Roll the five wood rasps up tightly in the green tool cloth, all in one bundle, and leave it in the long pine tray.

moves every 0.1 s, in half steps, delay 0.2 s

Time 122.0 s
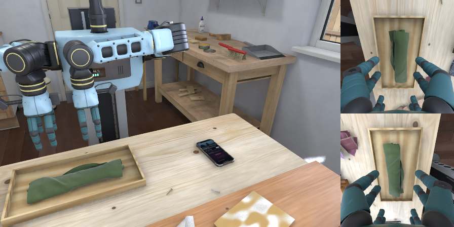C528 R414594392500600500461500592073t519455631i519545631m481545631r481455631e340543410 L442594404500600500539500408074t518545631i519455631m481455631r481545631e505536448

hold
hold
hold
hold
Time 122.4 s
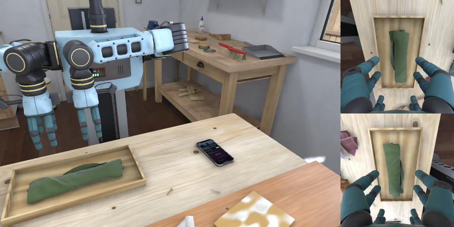C528 R414594392500600500461500592073t519455631i519545631m481545631r481455631e340543410 L442594404500600500539500408074t518545631i519455631m481455631r481545631e505536448

hold
hold
hold
hold
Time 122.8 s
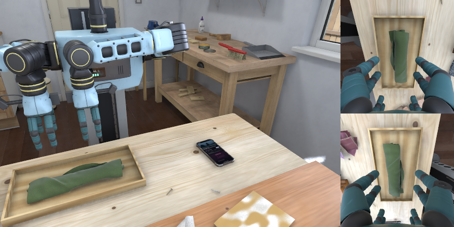C528 R414594392500600500461500592073t519455631i519545631m481545631r481455631e340543410 L442594404500600500539500408074t518545631i519455631m481455631r481545631e505536448

done
